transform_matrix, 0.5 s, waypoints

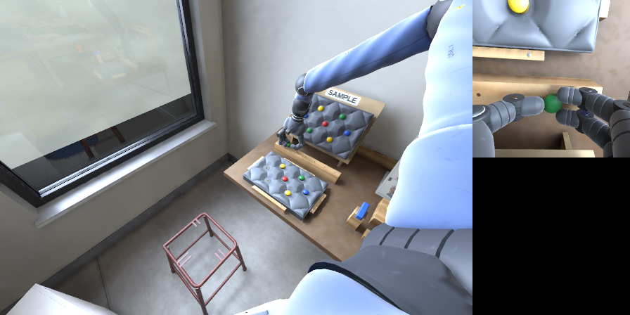R 732 -634 64, 4 2 -100, 93 37 4, 15, tips 0 -20 158, 15 16 161, -15 17 161. Base. Head -25 44. Camera 131 -44 765, 64 -30 -70, -42 -91 0
matrix: -0.366 0.930 0.041 0.732 0.931 0.366 0.016 -0.634 0.000 0.045 -0.999 0.064; gripper: 0.015; thumb: 0.000 -0.020 0.158; index: 0.015 0.016 0.161; middle: -0.015 0.017 0.161
base: 0.000 0.000 0.000
head: -0.435 0.776

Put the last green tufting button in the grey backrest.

matrix: -0.366 0.930 0.037 0.700 0.931 0.366 0.009 -0.586 -0.005 0.038 -0.999 0.094; gripper: 0.000; thumb: 0.000 -0.014 0.156; index: 0.015 0.010 0.157; middle: -0.015 0.011 0.157
